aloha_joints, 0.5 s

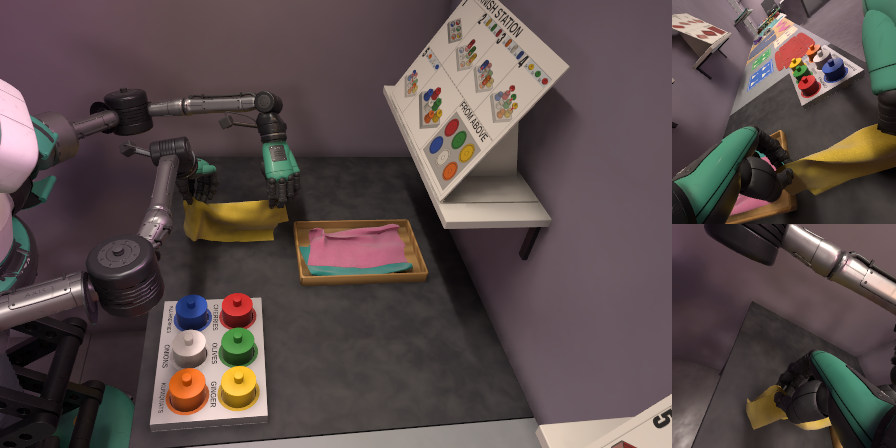R joints 109 -11 -89 79 -97 55 -159, 398 299 903, -1 1 -100, 29 96 0, 0, tips 17 43 123, 22 58 126, 4 57 125, -13 52 122, -28 53 109. L joints 89 58 -64 75 112 -83 -61, 585 295 903, 1 -2 -100, -24 97 -2, 0, tips 16 -42 122, 22 -57 126, 5 -57 124, -13 -51 122, -28 -53 109. Torso joints 158. Base. Camera 545 -733 1694, 14 76 -64, 99 -11 10
[1.562, 1.012, -1.108, 1.312, 1.953, -1.443, -1.063, 0.00, 0.016, -0.042, 0.122, 0.022, -0.057, 0.126, 0.005, -0.057, 0.124, -0.013, -0.051, 0.122, -0.028, -0.053, 0.109, 1.904, -0.198, -1.562, 1.383, -1.697, 0.960, -2.767, 0.00, 0.017, 0.043, 0.123, 0.022, 0.058, 0.126, 0.004, 0.057, 0.125, -0.013, 0.052, 0.122, -0.028, 0.053, 0.109, 0.158, 0.000, 0.000, 0.000]

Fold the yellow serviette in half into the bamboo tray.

[1.509, 1.041, -1.106, 1.295, 1.948, -1.408, -1.109, 0.00, 0.017, -0.056, 0.116, 0.020, -0.044, 0.121, 0.005, -0.053, 0.122, -0.013, -0.051, 0.122, -0.028, -0.053, 0.109, 1.869, -0.130, -1.590, 1.461, -1.714, 0.925, -2.793, 0.00, 0.018, 0.058, 0.116, 0.020, 0.045, 0.121, 0.005, 0.051, 0.123, -0.012, 0.051, 0.122, -0.028, 0.053, 0.109, 0.158, 0.000, 0.000, 0.000]
